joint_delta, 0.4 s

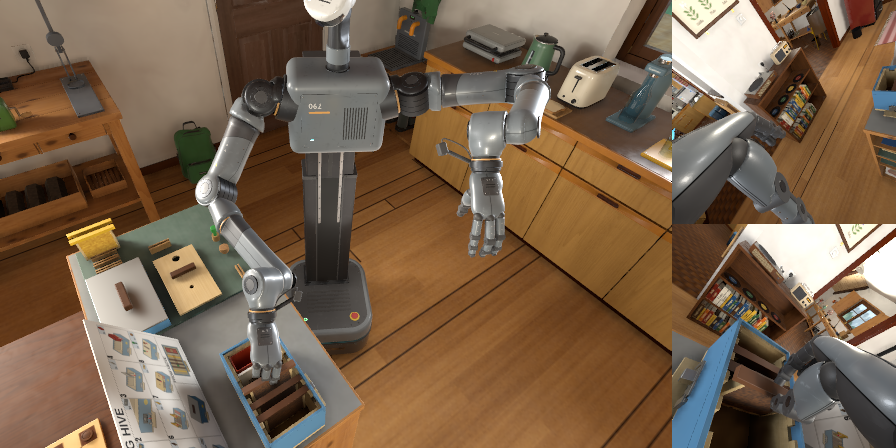R joints 36 35 -41 80 13 -51 37, 728 -214 159, 23 -16 -96, 97 16 20, 3, tips 17 33 124, 25 59 125, 6 45 63, -14 43 56. L joints 78 93 -60 106 -94 69 -144, 557 252 443, 0 0 -100, -100 0 0, 96, tips 17 13 122, 29 -106 123, 6 -107 125, -18 -107 121. Torso joints 821. Base. Camera 1123 -123 1088, -68 9 -73, 9 99 3

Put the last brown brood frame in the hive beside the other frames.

R495496499493488513507497t503511497i499489496m500500500r500500500
